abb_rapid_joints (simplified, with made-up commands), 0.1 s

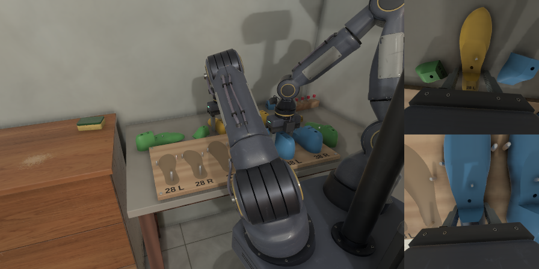R joints -24 23 -2 125 -26 43 52, 339 -113 34, 0 1 -100, -17 -99 -1, 56. L joints -24 67 -4 51 -16 71 22, 603 -16 18, 0 0 -100, -12 -99 0, 59. Torso joints 404. Base. Camera -195 458 499, 79 -38 -49, -45 -89 -3
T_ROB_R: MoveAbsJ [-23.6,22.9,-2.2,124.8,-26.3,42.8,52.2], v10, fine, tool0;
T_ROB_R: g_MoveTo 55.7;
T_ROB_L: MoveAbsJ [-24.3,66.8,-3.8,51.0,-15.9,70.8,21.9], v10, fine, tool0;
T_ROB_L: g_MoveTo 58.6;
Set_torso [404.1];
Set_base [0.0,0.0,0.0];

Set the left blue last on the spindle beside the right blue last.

T_ROB_R: MoveAbsJ [-23.5,22.9,-2.2,124.9,-26.2,42.6,52.0], v10, fine, tool0;
T_ROB_R: g_MoveTo 69.7;
T_ROB_L: g_MoveTo 18.6;
Set_base [0.1,0.0,0.0];
